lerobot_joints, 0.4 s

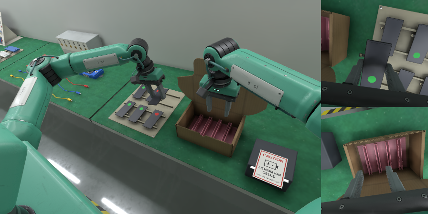R joints 103 23 -94 92 -78 91 -118, 596 -54 960, 0 -1 -100, -11 99 -1, 48. L joints 95 49 -89 103 -80 83 -119, 592 213 918, 3 -21 -98, -13 97 -21, 46. Torso joints 516. Base. Camera 159 -241 1449, 50 52 -69, 60 -78 -16
{"right_j1.pos": 103.3, "right_j2.pos": 23.1, "right_j3.pos": -94.1, "right_j4.pos": 91.6, "right_j5.pos": -78.0, "right_j6.pos": 91.2, "right_j7.pos": -118.2, "right_grip.pos": 43, "left_j1.pos": 94.6, "left_j2.pos": 49.4, "left_j3.pos": -88.8, "left_j4.pos": 102.5, "left_j5.pos": -80.5, "left_j6.pos": 82.9, "left_j7.pos": -119.2, "left_grip.pos": 42, "t1.pos": 515.5, "forward.pos": 0.0, "left.pos": 0.0, "turn_left.pos": 0.0}

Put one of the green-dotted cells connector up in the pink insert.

{"right_j1.pos": 108.6, "right_j2.pos": 27.0, "right_j3.pos": -90.5, "right_j4.pos": 92.8, "right_j5.pos": -73.2, "right_j6.pos": 97.2, "right_j7.pos": -120.1, "right_grip.pos": 33, "left_j1.pos": 88.2, "left_j2.pos": 50.8, "left_j3.pos": -82.1, "left_j4.pos": 105.9, "left_j5.pos": -71.2, "left_j6.pos": 65.0, "left_j7.pos": -120.7, "left_grip.pos": 39, "t1.pos": 515.0, "forward.pos": 0.1, "left.pos": -0.2, "turn_left.pos": 0.0}
